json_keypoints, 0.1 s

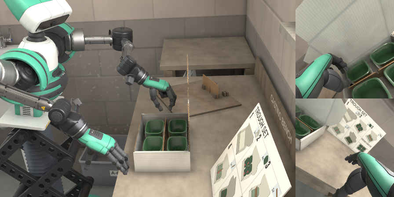R 385 -474 163, 0 0 -100, 100 0 0, 96, tips 15 -12 123, 21 106 124, 4 106 125, -13 107 122, -28 104 102. L 539 -54 144, 19 -1 -98, -98 0 -19, 22, tips 15 -29 125, 24 -66 125, 7 -65 126, -10 -40 66, -21 -39 60. Base. Camera 634 -1414 832, -11 90 -43, 99 9 -6
{"right": {"points": [385.0, -474.5, 283.4, 326.8, -474.3, 163.5, 442.8, -474.2, 163.4], "thumb": [15.0, -12.0, 123.1], "index": [21.1, 105.6, 124.2], "middle": [4.0, 106.3, 125.3], "ring": [-12.5, 106.7, 121.6], "little": [-28.1, 104.4, 102.2]}, "left": {"points": [515.3, -52.2, 261.6, 518.3, -53.8, 139.9, 559.1, -53.6, 147.9], "thumb": [14.5, -29.0, 124.8], "index": [23.9, -65.6, 125.3], "middle": [6.6, -65.5, 125.5], "ring": [-9.6, -39.9, 65.8], "little": [-21.3, -38.7, 59.7]}, "base": [0.0, 0.0, 0.000]}

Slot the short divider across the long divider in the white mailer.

{"right": {"points": [384.6, -474.5, 283.6, 326.6, -474.6, 163.6, 442.6, -474.4, 163.6]}, "left": {"points": [515.1, 2.7, 267.5, 516.5, 0.9, 145.7, 557.6, 3.2, 153.3], "thumb": [14.6, -28.7, 124.9], "index": [23.8, -65.7, 125.2], "ring": [-9.6, -39.9, 65.3], "little": [-20.8, -38.8, 59.1]}}
